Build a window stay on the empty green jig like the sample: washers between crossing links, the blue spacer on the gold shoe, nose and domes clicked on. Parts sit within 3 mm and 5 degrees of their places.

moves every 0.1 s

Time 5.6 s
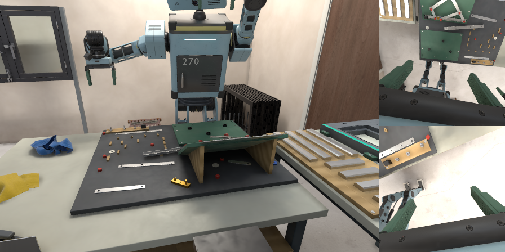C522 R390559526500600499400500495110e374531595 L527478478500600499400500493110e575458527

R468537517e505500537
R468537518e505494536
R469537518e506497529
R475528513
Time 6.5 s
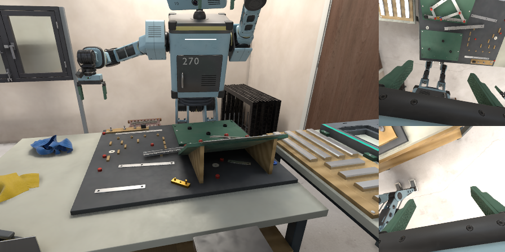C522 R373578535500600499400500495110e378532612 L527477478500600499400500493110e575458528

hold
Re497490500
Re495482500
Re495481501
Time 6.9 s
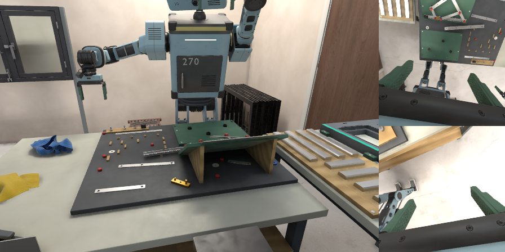C522 R373578535500600499400500495110e376528613 L527477478500600499400500493110e575459527

Re497482501
Re496480499
Re497482500
Re497482499
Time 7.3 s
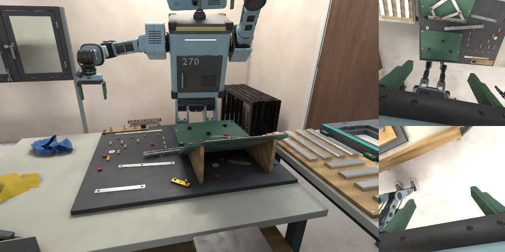C522 R373578535500600499400500495110e375520613 L527477478500600499400500493110e575458527

Re498485499
hold
hold
hold
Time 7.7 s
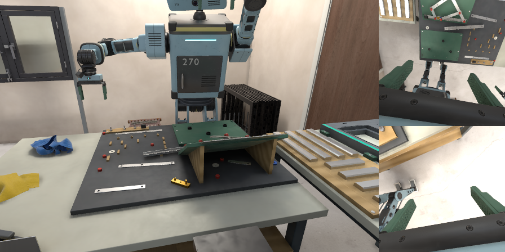C522 R373578535500600499400500495110e374516612 L527477478500600499400500493110e575459527

hold
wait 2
R501501500
R502502499
R504503498500500499500
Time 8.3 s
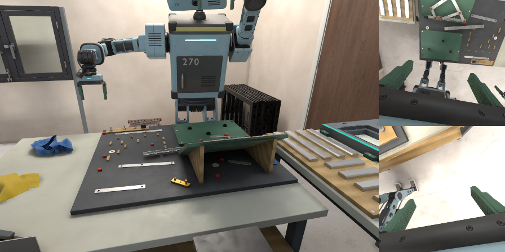C522 R374578535500600499400500495110e374516612 L527477478500600499400500493110e575459527

R506504497500500498500
R507505497500500498500e500507498
R508506496500500498500e500510497
R510507495499500497500e500509495
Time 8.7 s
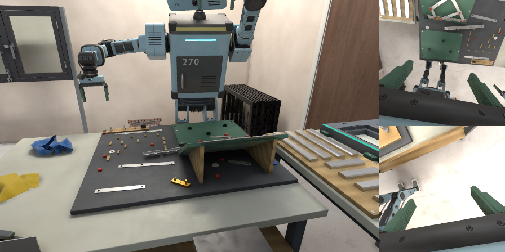C522 R377580533503600499400503495110e374519611 L527477478500600499400500493110e575459527

R512508494499499497500e500508496
R513509494500499497500e499509494
R515509492500500496500e500511492
R516508491499500496500e500510492 Le499499500
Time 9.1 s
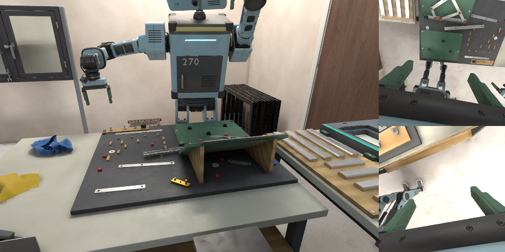C522 R382584530508600498400507494110e374522608 L527477478500600499400500493110e575458528

R517511492500499496500e500511491
R519508489499499496500e501513490
R520510490500499496500e500511489
R521509489500498496500e500510486
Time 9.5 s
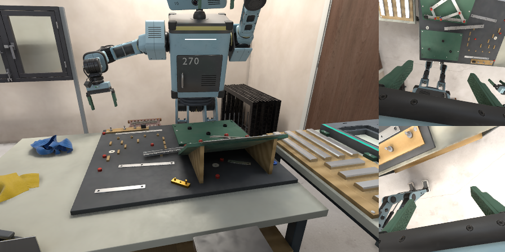C522 R390588526513599498401513492110e374527604 L527477478500600499400500493110e575458527

R522508489500498496500e501513487
R522505486499498497500e501511486
R523507488500498497500e500508484
R523505488500497497500e501509484
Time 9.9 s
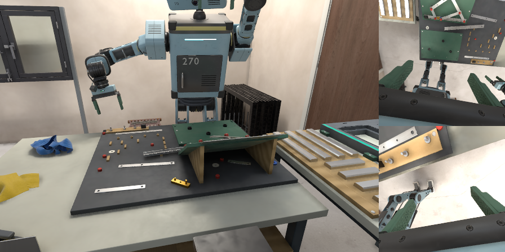C522 R400591521518598498402518489110e374531597 L527477478500600499400500493110e575458527

R523505488500497497500e501509484
R522503487499498498500e501506483
R521503488500498498500e501506483
R520501488500497499500e502506482
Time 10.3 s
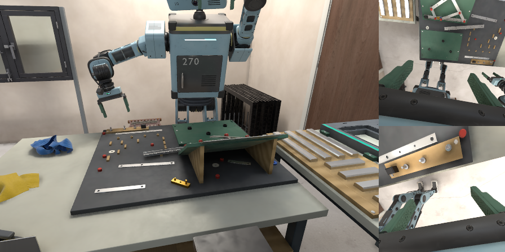C522 R409593515521598499403521485110e374534589 L527477478500600499400500493110e575458527

R519502490500497499500
R518500490499497500500
R517500490500497500500
R515499490500498501500e501498482
